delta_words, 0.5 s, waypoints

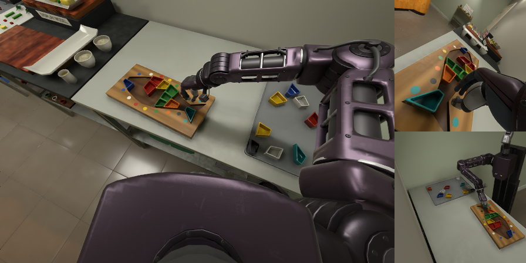R -30 428 340, -3 100 1, -86 -3 51, 14, tips 13 26 105, 20 52 105, 5 53 105, -8 33 55, -18 33 50. Base. Camera 507, 0 91 41, 100 0 0

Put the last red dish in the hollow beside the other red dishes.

R right 206 near 22 cw 8t499500500i500500500m500500500r500500500l499500500
